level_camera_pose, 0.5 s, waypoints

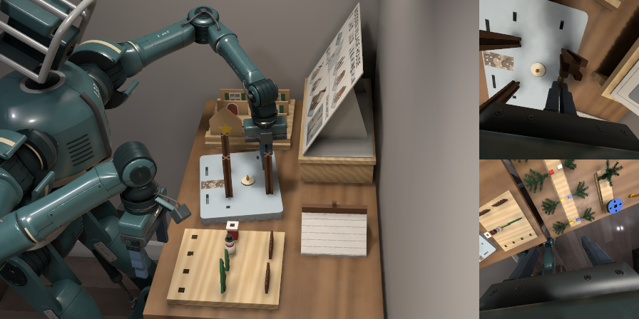R -215 873 887, 0 100 0, -31 0 -95, 84. L 7 1101 1467, 0 100 0, 100 0 5, 5. Base. Camera 1202, -4 60 80, 100 6 0
R446718472500600500469500405084 L502775617500600500600500505005 B500500500

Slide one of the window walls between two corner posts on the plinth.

L502779617500600500600500506000
